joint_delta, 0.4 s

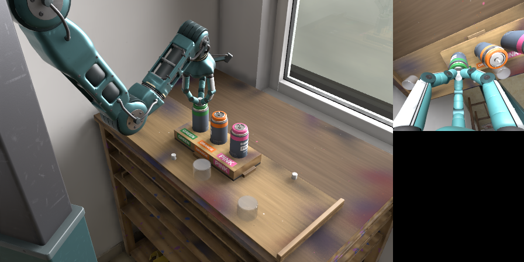R joints 25 19 105 21 -88 153, 494 -154 156, 1 -1 -100, -99 -14 -1, 8, tips 0 -12 151, 11 6 151, -11 6 151. Torso joints 754. Base. Camera -454 -481 769, 76 27 -59, 32 -95 -2

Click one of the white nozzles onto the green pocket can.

R500499487499504498504t500520488i475486482m525485482 T499 B500500500
